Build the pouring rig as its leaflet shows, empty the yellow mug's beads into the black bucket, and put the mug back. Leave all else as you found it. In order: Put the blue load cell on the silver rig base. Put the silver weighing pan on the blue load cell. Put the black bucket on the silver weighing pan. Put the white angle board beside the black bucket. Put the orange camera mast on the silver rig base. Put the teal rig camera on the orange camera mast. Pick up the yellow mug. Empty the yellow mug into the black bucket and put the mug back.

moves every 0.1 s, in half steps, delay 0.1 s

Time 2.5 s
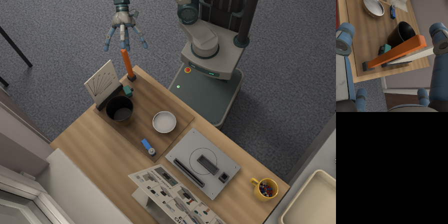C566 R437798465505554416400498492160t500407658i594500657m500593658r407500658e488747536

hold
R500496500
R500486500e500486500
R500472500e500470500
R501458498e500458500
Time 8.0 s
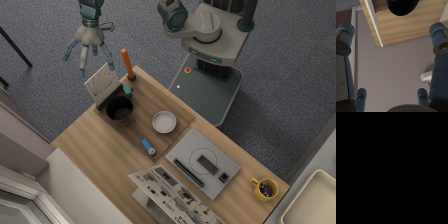C566 R411755413477585453500452412160t500407658i594500657m500593658r407500658e479712487

R575480401525452525500e542498416
R584482409525454522500e548500421
R591482417522454518500e552498428
R596482426519456515500
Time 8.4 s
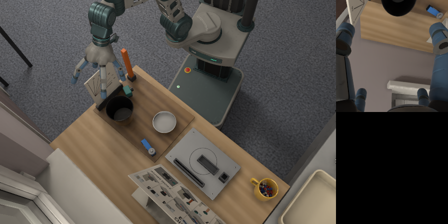C566 R426751393477589461539472412160t500407658i594500657m500593658r407500658e486711470

R595482435518458514500
R592484445517460511500
R590484455513464509500
R580486463511470506500
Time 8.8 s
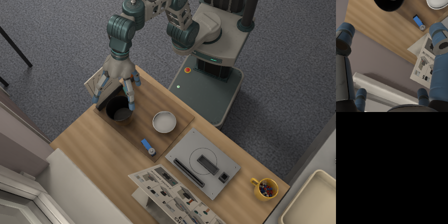C566 R446748379480592466567488427160t500407658i594500657m500593658r407500658e497711458

R574488471509474505500
R561492478507476504500
R551494484505480503500
R537496490504486502500
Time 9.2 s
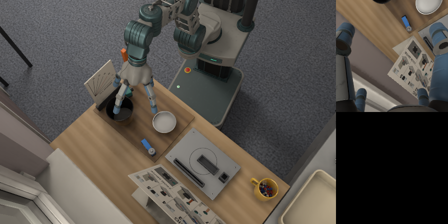C566 R462746372483593469581495441160t500407658i594500657m500593658r407500658e505711452

R522498493504492502500
R511500497
hold
hold
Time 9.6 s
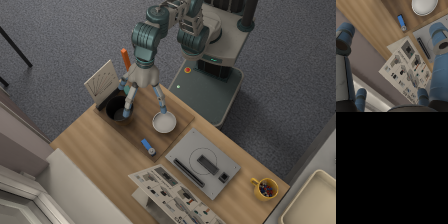C566 R467745371484594470585497447160t500407658i594500657m500593658r407500658e509711450

hold
hold
B502500500
B512500500
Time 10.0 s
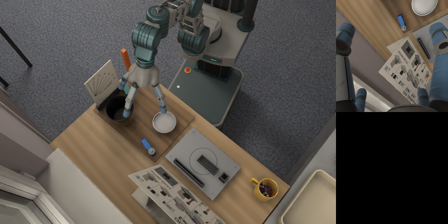C566 R467745371484594470585497447160t500407658i594500657m500593658r407500658e509711450

B525500500
B533500500
B531500500
B518500500
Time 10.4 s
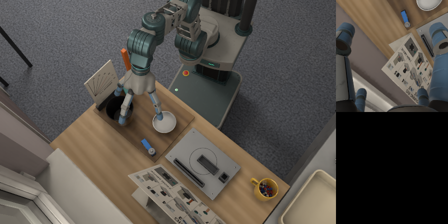C566 R463745362484594470585497447160t500407658i594500657m500593658r407500658e505711442

hold
hold
hold
hold
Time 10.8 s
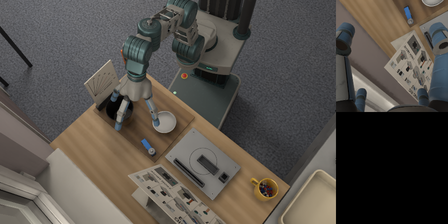C566 R461745359484594470585497447160t500407658i594500657m500593658r407500658e503711438

R500528500501496503500t500508500i492500500m500492500r508500500
R501556503501490503500t500512500i488500500m500488500r512500500
R504588502502484505500t500511500i489500500m500489500r511500500
R498606504502482505500t500511499i489500499m500490499r511500499
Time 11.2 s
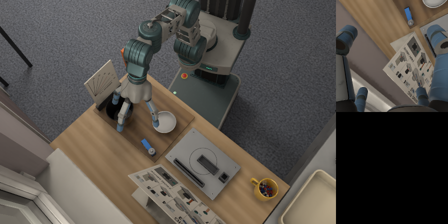C566 R461751359484594470586498450153t500414658i587500658m500586658r414500658e506711438

R501616503501482507500t500511500i489500500m500489500r511500500
R504616502503480508500t500511500i489500500m500489500r511500500
R503618504505480507500t500512500i488500500m500488500r512500500
R501618503506482506500t500511500i489500500m500489500r511500500
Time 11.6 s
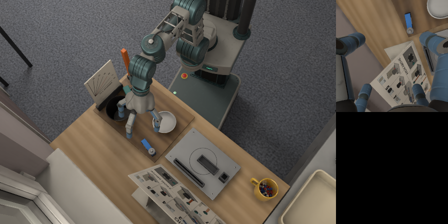C566 R461774359484594469592503462126t500428658i573500658m500573658r427500658e510710441

R499618502510482503500t500512500i489500500m500489500r511500500
R500616500514484499500t500512500i488500500m500489500r511500500
R499616497521486495500t500512500i488500500m500489500r511500500
R497618494525486491500t500512500i488500500m500488500r512500500
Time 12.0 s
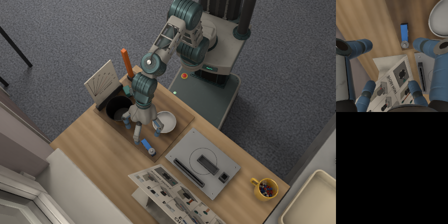C566 R461798359486595473597507475098t500444658i560500658m500560658r440500658e506712434

R496614491529488488500t500512500i488500500m500488500r512500500
R496608491530490486500t500511500i488500500m500488500r512500500
R497586494524492488500t500506500i488500500m500488500r512500500
R499562497515496492500t500504500i494500500m500494500r506500500
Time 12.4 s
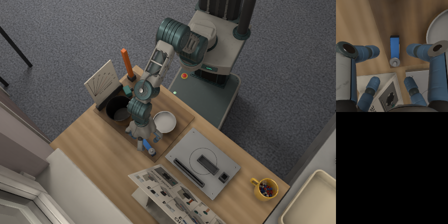C566 R461822358496600493599503484069t500459658i546500658m500546658r454500658e495721417

R500532500506498497500t500501500i499500500r502500500
Rt500505498i495500498m500495498r505500498
R500500500t500501500i498500500m500497500r502500500
Rm500498500r502500500
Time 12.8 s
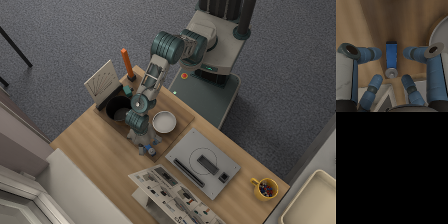C566 R461831358500600500599500487057t500463657i539500657m500539658r461500658e491726411

Rt500498501
R500508500
R500524500
R500536500
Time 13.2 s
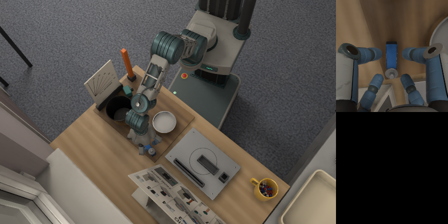C566 R461832358500600500599500487056t500463658i538500658m500537657r463500657e491726411

R500538500
R500532500
R500526500
R500518500
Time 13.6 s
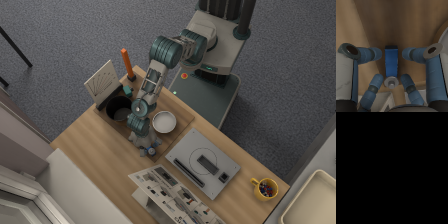C566 R461839358500600500599500487056t500463658i538500658m500537657r463500657e489729408

hold
hold
hold
Rt500505500i494500500m500495500r505500500
hold
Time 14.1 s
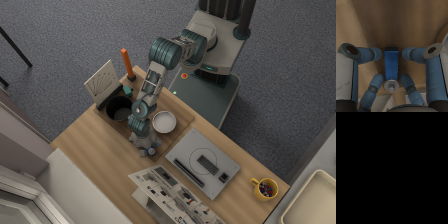C566 R461841358500600500599500487056t500463658i538500658m500537657r463500657e489730407

Rt500506500i494500500m500495500r505500500
Rt500505500i494500500m500495500r505500500
Rt500505500i494500500m500495500r505500500
Rt500506500i494500500m500495500r505500500
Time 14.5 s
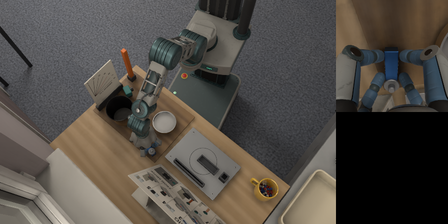C566 R461841358500600500599500487044t500469658i531500658m500532657r468500657e489730407

Rt500501500i499500500m500495500r505500500
R500500500t500502499i497500499m500499499r502500499
Rt500509496i486500494m500488495r512500495
Rt500517492i475500488m500478489r523500489
Rt500521490i469500483m500470484r530500484
Rm500472485r528500485
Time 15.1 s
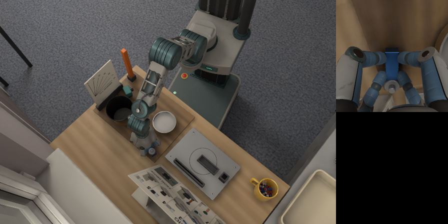C566 R461841358500600500599500487034t500474657i526500657m500526657r474500657e489730407

R500492500t500519491
R500480500
R500470500
R499470502
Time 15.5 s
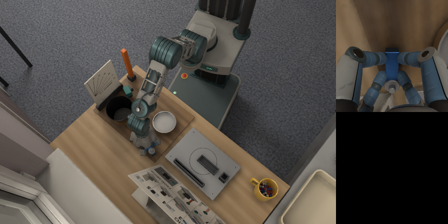C566 R461838358500600500599500487033t500474657i526500657m500526657r474500657e489730408

R498476499
R500488500
hold
hold
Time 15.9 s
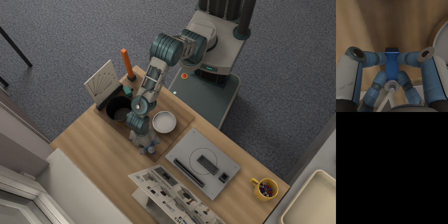C566 R461835358500600500599500487033t500474657i526500657m500526657r474500657e490728409

R500492500497508501500
R502484501495518502500
R506476501492526503500
R511476501490532502500
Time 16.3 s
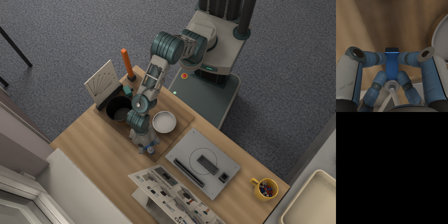C566 R461833358499600497598500478033t500474657i526500657m500526657r474500657e491726411

R513478500487534502500
R515484501486536501500
R521488500487536500500
R523490499488536498500
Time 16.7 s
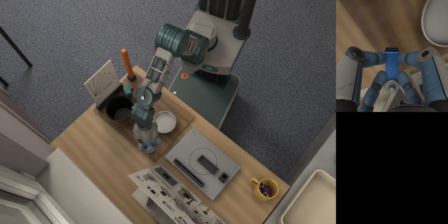C566 R464829358496599489589498455033t500474657i526500657m500526657r474500657e495722415

R527492496488536498500
R531496496488536496500
R536498496488536496500
R536498496487536495500
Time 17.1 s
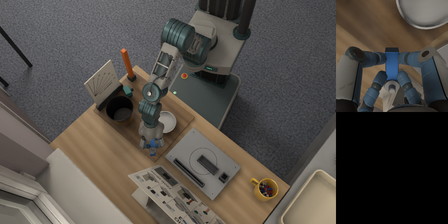C566 R470828357494598481574492434033t500474657i526500657m500526657r474500657e500719418

R539496496488536493500
R540496494489536492500
R542498493491536491500
R543496491491536491500
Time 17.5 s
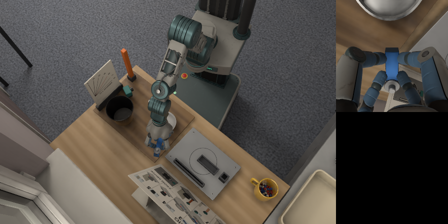C566 R478827355492596474554482418033t500474657i526500657m500526657r474500657e506717420

R543494491489536490500
R546494490489536490500
R547494489492536489500t500518492m501472485
R548496487493536487500
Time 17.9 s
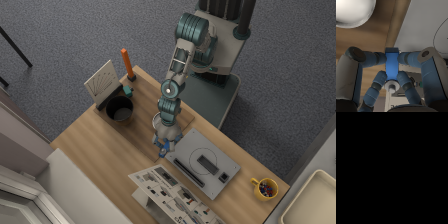C566 R487826353492595470529473408033t500474657i526500657m500526657r474500657e513715421

R546496486493536487500m501472485
R549496485496536486500m501472485
R549496485496536486500m501472485
R550498483496534486500m501472485
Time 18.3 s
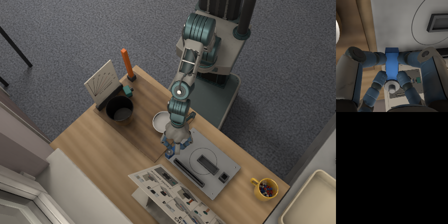C566 R497826350493595468501468405033t500474657i526500657m500526657r474500657e519715421

R548498482497534485500m501472485
R548498482499536486500m502472485
R546500481500536487500m502472485
R547500480500536487500m502472485
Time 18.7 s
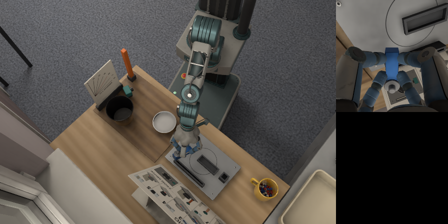C566 R507826346494595468474468409033t500474657i526500657m500526657r474500657e524716419

R544500480503536486500m502472485
R542500481503536486500m502472485
R541500479505536487500m502472485
R540500480504536488500m502472485
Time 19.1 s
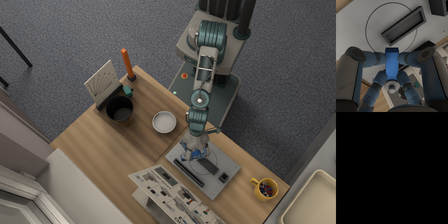C566 R516826342496596472448474419033t500474657i526500657m500526657r474500657e529717416

R538498479506536489500m502472485
R537498481506536489500m502472485
R533498481507536490500m502472485
R530500482509536491500m502472485
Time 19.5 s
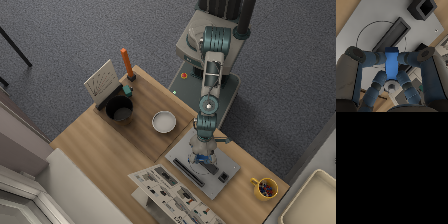C566 R524826338497597477426482435033t500474657i526500657m500526657r474500657e534720412

R527500483509536491500m502472485
R526502484509536491500m502472485
R524504485510536494500m502472485
R521506486512536495500m502472485
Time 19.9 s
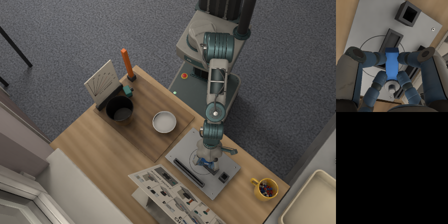C566 R530826335498599485411491456033t500474657i526500657m500526657r474500657e536724407

R518510487512536495500m502472485
R513514489512536495500m502472485
R508520493511536497500m502472485
R505524496510532498500m502472485
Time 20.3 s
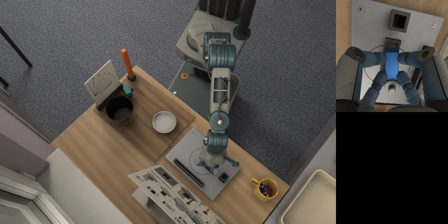C566 R533829333498600494402497480033t500474657i526500657m500526657r474500657e538729401

R504526497507524499500m502472485
R501526498504514500500m502472485
R500516500503508499500m502472485
Rm502472485
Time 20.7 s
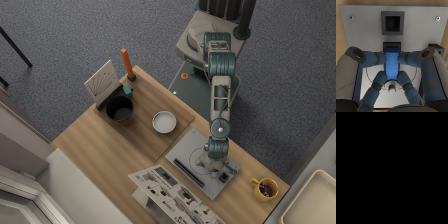C566 R534834332498600500400498496033t500474657i526500657m500526657r474500657e538734396

R499500502m502472485
Rm502472485
Rm503472485r528499485
Rm503472485r528499485
R499500502m503472485r528499485
R499504502i470499483m503472485r528499485
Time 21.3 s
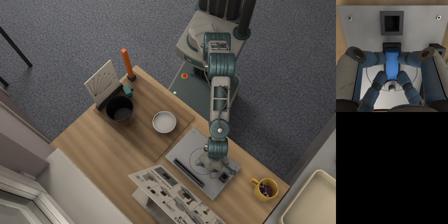C566 R534835332499600500400499497033t500474657i526500657m500526657r474500657e538735396

R499508502i470499483m503472484
R500512500i470499483m503472484
R500516500m503472485r528499485
R500514500i470499484m503472485r528499485
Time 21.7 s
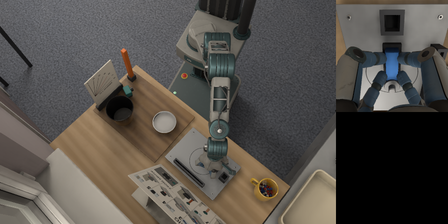C566 R534837332499600500400499496033t500474657i526500657m500526656r474500657e538736395

R500508500i470499484m503472485r528499485
Ri470499484m503472485r528499485
Rm503472485r528499485
Ri470499484m503472485r528499485
Rt500513494i477499488m502479489r521499489
Rt500505498i492500497m501492497r508500497
Rt500499500i501500500m500501500r499500500
Rt500497500i503500500m500503500r497500500
Rt500495500i505500500m500505500r495500500
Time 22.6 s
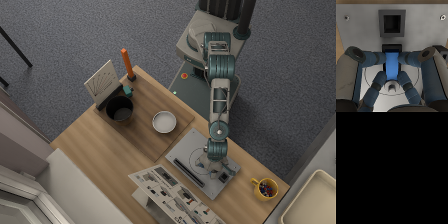C566 R534838332499600499400499496035t500473657i527500657m500527657r473500657e538736395

Rt500492500i508500500m500508500r492500500
Rt500492500i509500500m500508500r492500500
Rt500495500i506500500m500504500r496500500
Rt500499500i501500500
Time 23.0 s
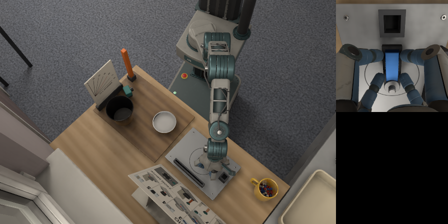C566 R534839332499600500400499496051t500465657i535500657m500535657r465500657e538736395

R500498500
R500494500
R500478500
R500460500
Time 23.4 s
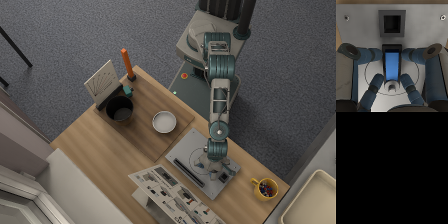C566 R534838332499600500400499496053t500464657i536500657m500536657r464500657e538736395

R498454499
R499458502
R500476500
hold
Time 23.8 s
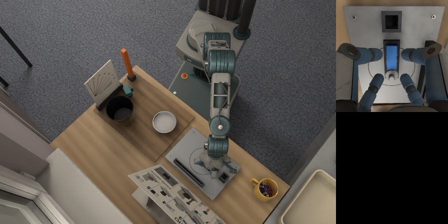C566 R534829332499600499400499496053t500464657i536500657m500536657r464500657e538733397

R500500500
hold
hold
R490480511491500500500t500487500i513500500m500513500r487500500
R478466525482500500500t500475500i525500500m500525500r475500500
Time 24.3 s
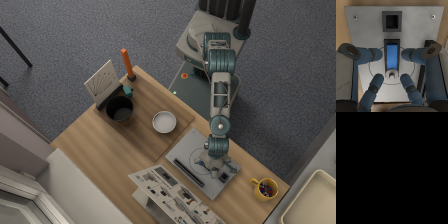C566 R534829332499600500400499496053t500464657i536500657m500536657r464500657e538732398

R457472552475500500500t500466500i535500500m500535500r465500500e497438578
R437494576471498503500t500472500i530500500m500530500r470500500e491438590
R429504587473498504500e484446591
R423504590476500503500
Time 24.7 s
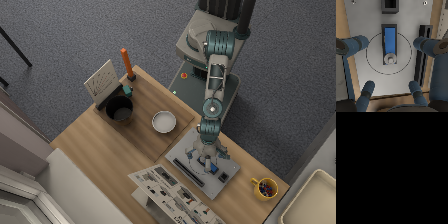C566 R526825341498599483400497496119t500430657i568500658m500568658r432500658e537721412

R421502589485500503500m500503500
R423500586491500504500r499500500
R420500582503500504500
R419504581512500502500
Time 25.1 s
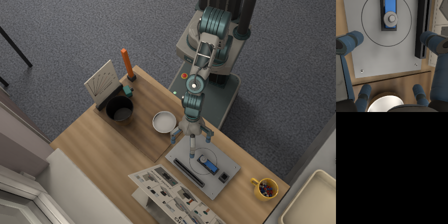C566 R509825359495595470400494496134t500424657i576500658m500577657r424500658e532713428

R416504578522500501500
R417504576527500496500
R419508572531500494500
R422518565531500494500
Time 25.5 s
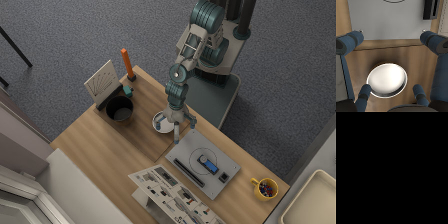C566 R493825376495598481400494495134t500423657i576500658m500577658r423500658e524712432

R448532543526500493500
R476542519518500496500
R493530505
R499512502
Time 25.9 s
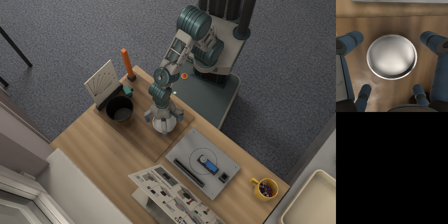C566 R481831386500600499400500494134t500423657i576500658m500577658r423500658e514715426

R500500500
hold
hold
hold
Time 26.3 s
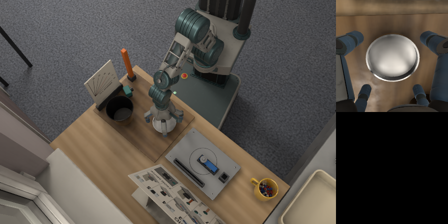C566 R481833386500600500400500494134t500423657i576500658m500577658r423500658e513715425

R497518501
R496538500501498498500
R496542500
R498532499
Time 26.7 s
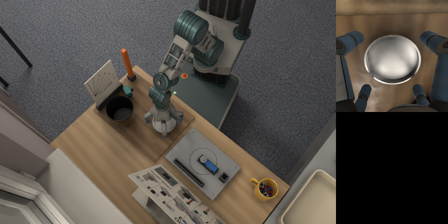C566 R481837386500600500400500494134t500423657i576500658m500577658r423500658e511717423

R502518501
R502506501
hold
hold
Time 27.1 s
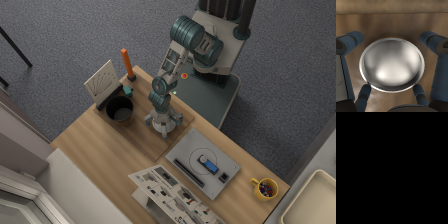C566 R481841386501600500400501493134t500423657i576500658m500577658r423500658e508719420

hold
Rt500506500i496500500m500495500r505500500
hold
Rt500506500i496500500m500495500
Rt500506500i496500500m500495500r505500500
Rt500506500i496500500m500495500r505500500
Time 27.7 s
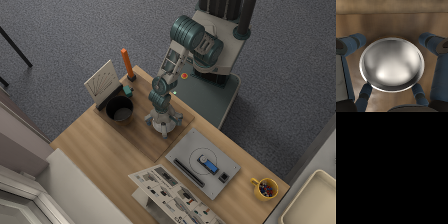C566 R481841386501600500400501493124t500429657i573500658m500572657r428500658e508719420

Rt500506500i496500500m500495500r505500500
Rt500506500i496500500m500495500r505500500
Rt500501500i496500500m500495500r505500500
Ri496500500m500495500r505500500
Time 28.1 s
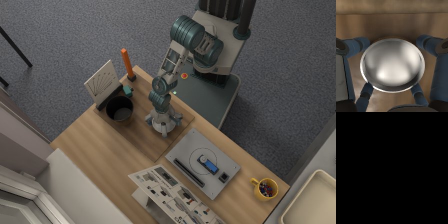C566 R481841386501600500400501493111t500437657i567500658m500566657r434500658e508719420

Ri496500500m500500501r505500500
Ri496500500m500501500r499500500
Ri496500500r499500500
Rt500506500i492500500m500491500r509500500
Rt500513500i482500499m500480499r520500499
Rt500518498i474500497m500473497r528500497
hold
R500494500
R500484500t500516499
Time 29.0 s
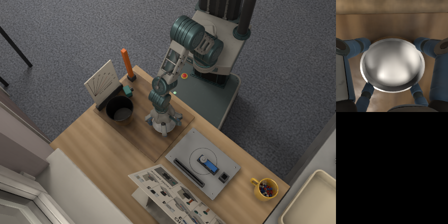C566 R481841386501600500400501493107t500438657i563500658m500564658r437500658e508719420

R500476500
R500476500
R500480500
hold
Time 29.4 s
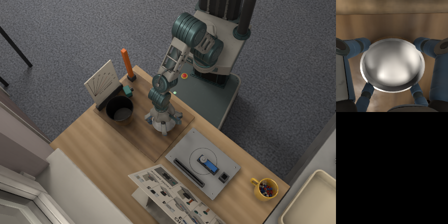C566 R481837386501600500400501493107t500438657i563500658m500564658r437500658e510717423

hold
hold
R506480494494502503500
R519462485486502506500
